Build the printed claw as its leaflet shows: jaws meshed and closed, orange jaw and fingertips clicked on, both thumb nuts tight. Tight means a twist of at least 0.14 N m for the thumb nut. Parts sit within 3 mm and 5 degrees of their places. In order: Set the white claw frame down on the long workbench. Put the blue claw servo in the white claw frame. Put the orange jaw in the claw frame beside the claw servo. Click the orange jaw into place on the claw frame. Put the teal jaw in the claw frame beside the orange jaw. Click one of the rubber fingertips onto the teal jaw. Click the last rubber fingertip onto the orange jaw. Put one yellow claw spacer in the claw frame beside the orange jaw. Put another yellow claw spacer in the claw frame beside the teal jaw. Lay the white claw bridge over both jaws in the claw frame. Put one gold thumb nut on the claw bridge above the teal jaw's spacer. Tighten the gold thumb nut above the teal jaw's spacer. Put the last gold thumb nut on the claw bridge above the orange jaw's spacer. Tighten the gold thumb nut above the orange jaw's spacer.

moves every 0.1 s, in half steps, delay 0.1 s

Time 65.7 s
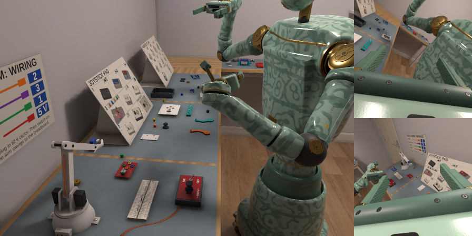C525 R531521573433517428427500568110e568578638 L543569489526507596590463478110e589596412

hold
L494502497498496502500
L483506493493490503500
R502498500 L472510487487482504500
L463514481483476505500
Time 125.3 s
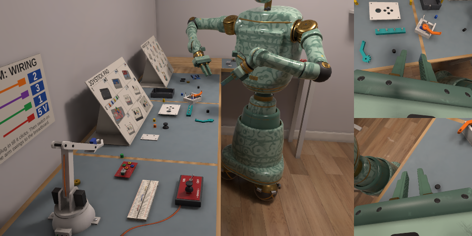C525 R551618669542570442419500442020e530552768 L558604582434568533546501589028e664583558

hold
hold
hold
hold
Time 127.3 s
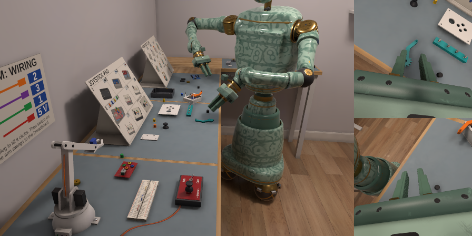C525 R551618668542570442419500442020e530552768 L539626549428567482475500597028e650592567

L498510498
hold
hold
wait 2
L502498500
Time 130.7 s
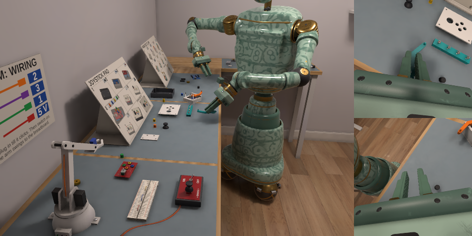C525 R551618668542570442419500442020e530552768 L535626551426566490487501599010e647591568

L529442554502538500500
L529442554502538500500
L529442554502536500500
L529442554500536500500
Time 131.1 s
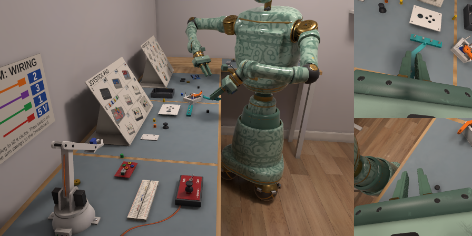C525 R551618668542570442419500442020e530552768 L541614562426566511515501599010e653585562

L529442552500538500500
L529444552500536498500
L525454543502530498500
L521464532502524500500
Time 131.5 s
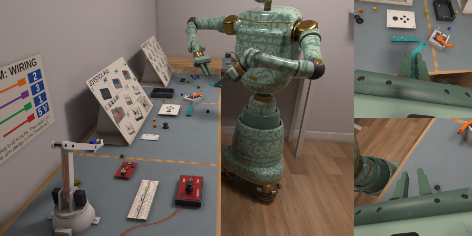C525 R551618668542570442419500442020e530552768 L547602573431567529540501592010e656579558

L511480518
L505492507500504500500
hold
hold
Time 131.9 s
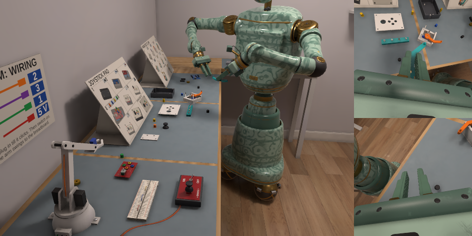C525 R551618668542570442419500442020e530552768 L550597578435566537550500587010e656577557

hold
B502501496
B506504490
B510507482
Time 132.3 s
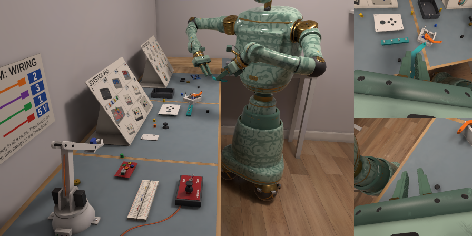C525 R551618668541570442418500442020e530552768 L549597578435566538551500586010e656577557

B514510475
B518512470
B522514464
B524515460
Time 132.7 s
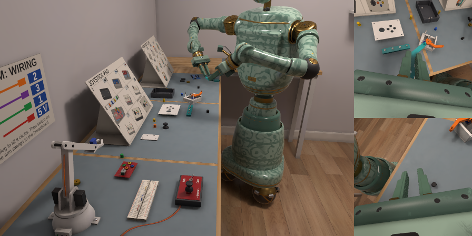C525 R548618668536570439414500449020e535552769 L539597578439566543557500582010e645577549

B525516457
B526517456
L500498500 B527517455
B526516457
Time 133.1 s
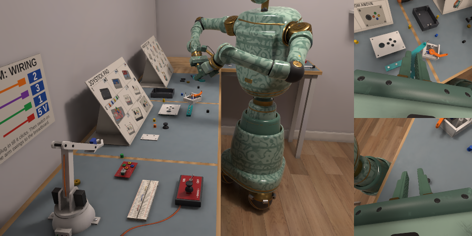C525 R543618668528570434408500461020e543552770 L522597580445566551568500574010e623577538

B524516459
B521514463
B519512468
B516510474
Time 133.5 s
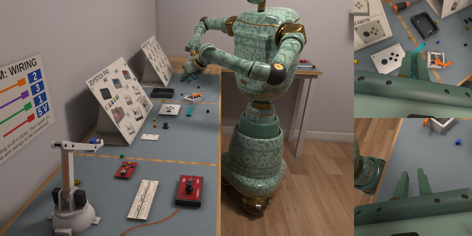C525 R538618669520570431404500473020e551552770 L506597584451566557576500565010e602577529

B512508480
B507505487
B503502494
B503505492
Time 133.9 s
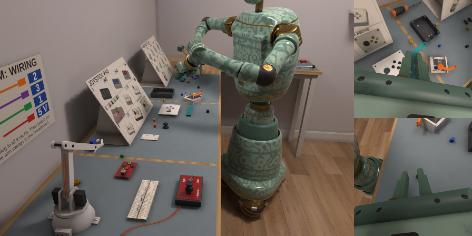C525 R536618669516570431402500478020e555552769 L500597586455566559580500561010e590577526

B507511482
B513518469
B518525457
B521530448
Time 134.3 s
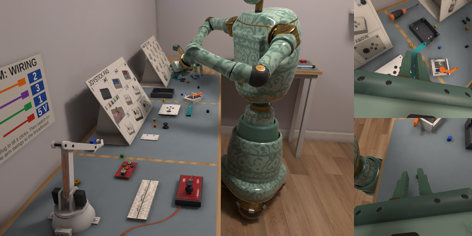C525 R536618669511570429401500485020e561552768 L494597589459566562584500555010e582577523

B523533443
B525534439
B524533441
B523532445
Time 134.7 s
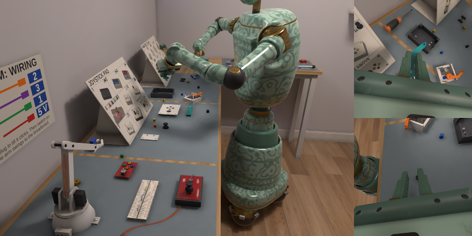C525 R536618668498570429400500503020e577552761 L480597596471566569592500539010e556577517

B519528453
B515522462
B510515474
B505507488
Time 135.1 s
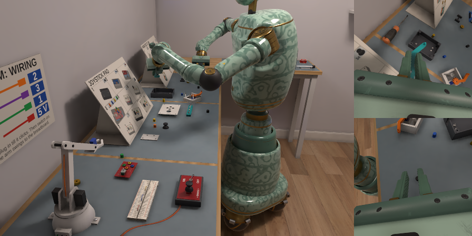C525 R535618667489570430401500516020e590552753 L471597603480566572596500526010e533577514

hold
hold
hold
hold
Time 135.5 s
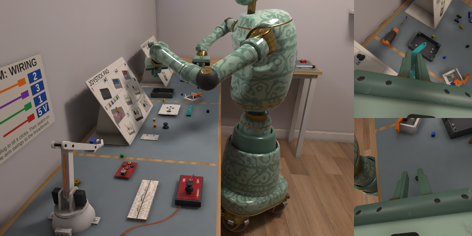C525 R535618667488570430401500517020e592552752 L470597605481566572597500525010e530577514

L514508503500508500500
L529516507500518500500
L543524510500524500500
L551532511500530500500
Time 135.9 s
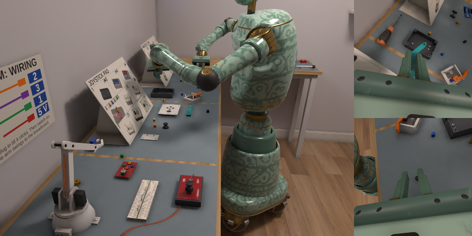C525 R535618667488570430401500517020e592552752 L474599605487566574599500517010e530578514

L557534512500534500500
L557534512500534500500
L557534512500534498500
L557534510500534498500
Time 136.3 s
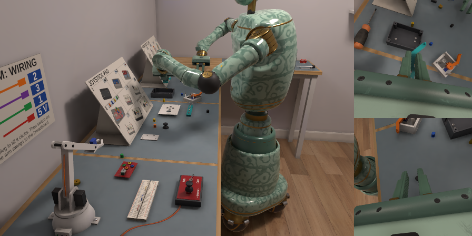C525 R535618667488570430401500517020e592552752 L486607608506566575600501492010e532580514

L557536510500534500500
L557534510500534500500
L555534510498534500500
L552532507498532500500
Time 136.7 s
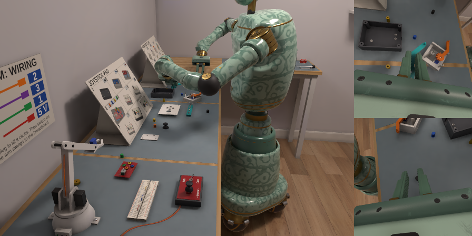C525 R535618667488570430401500517020e592552752 L499615610525566571594500466010e532583516

L544526506500526500500
L534520504500520500500
L520512504
hold
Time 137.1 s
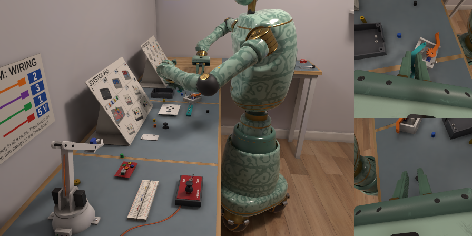C525 R535618667488570430401500517020e592552752 L508621611537566565587500450010e531584518

hold
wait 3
L498498500
L498498500500502500500
hold
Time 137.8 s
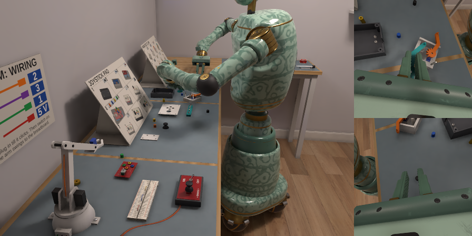C525 R535618667488570430401500517020e592552752 L507621612537566565586500450010e531584519

hold
hold
L527500521500498500500
L551502542
L553504542
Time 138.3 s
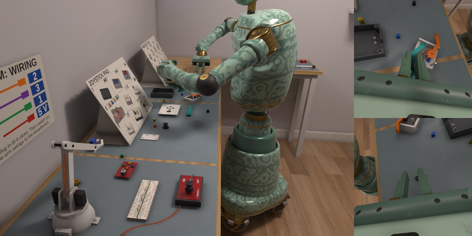C525 R535618667488570430401500517020e592552752 L510621613538566565586500450010e531585519

L543504534
L534506527500498498500
L527508521
L520510514
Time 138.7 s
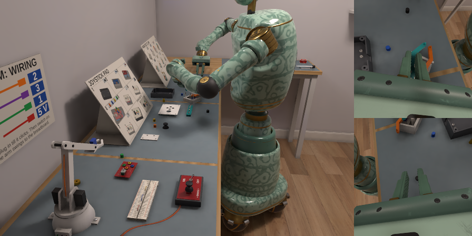C525 R535618667488570430401500517020e592552752 L520622621537566565587500450010e532588521

L515514509
L507514505
L502510502
hold
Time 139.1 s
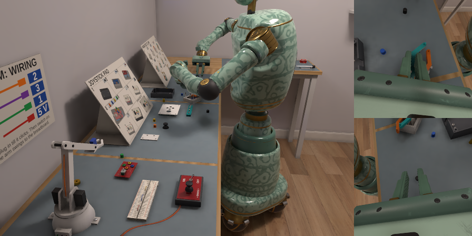C525 R535618667488570430401500517020e592552752 L523625624537566565587500451010e533591523

L500502498
hold
L502500500
hold
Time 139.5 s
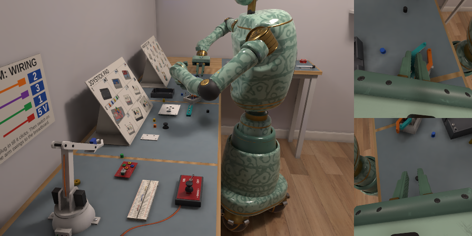C525 R535618667488570430401500517020e592552752 L522626624537566565587500451010e533591523

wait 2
L500500500
L500502500
L502504500
L502506500
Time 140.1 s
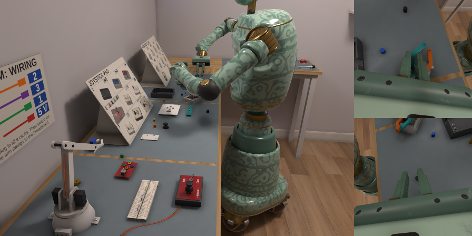C525 R535618667488570430401500517020e592552752 L523626624537566565587500451010e533591523

hold
L502504500
L502508498
L500510498
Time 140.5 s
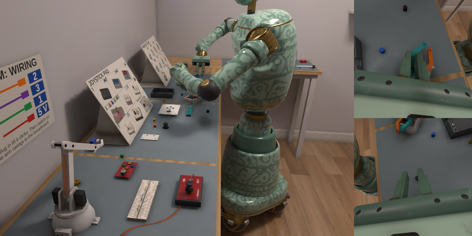C525 R535618667488570430401500517020e592552752 L523627624537566565587500451010e534592523

L500508500
L500506500
L500504500
L500504500
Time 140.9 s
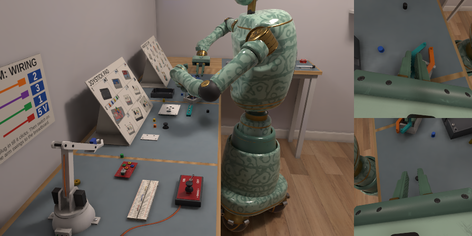C525 R535618667488570430401500517020e592552752 L523629624537566565587500451010e534592523

L500504500
L500504500
L500504500
L500500500
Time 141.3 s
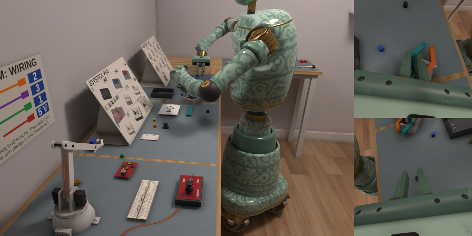C525 R535618667488570430401500517020e592552752 L523630624537566565587500451010e534593523

hold
hold
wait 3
L500500500500500500510
L500500500500500500509
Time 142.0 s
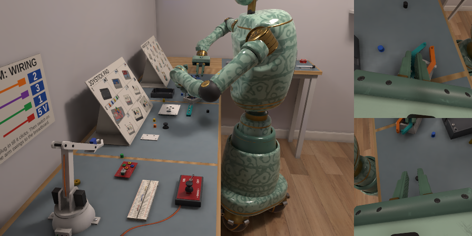C525 R535618667488570430401500517020e592552752 L523630624537566565587500451011e534593523

hold
L502492500
L502482500
L499468496
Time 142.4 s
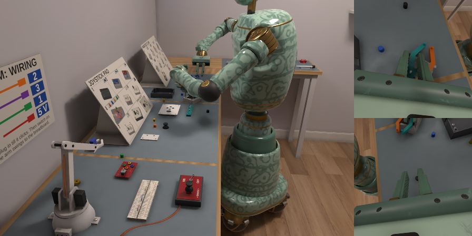C525 R535618667488570430401500517020e592552752 L523629624537566565587500451019e534592523

L498452491
L490456478
L479474462
L482488464
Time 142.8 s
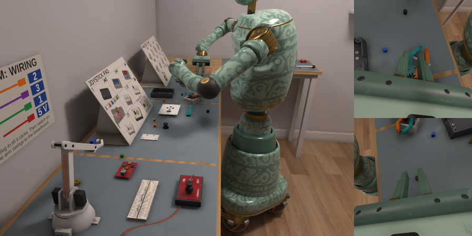C525 R535618667488570430401500517020e592552752 L521621620537566565587500451019e533588521

L491496482
hold
hold
hold
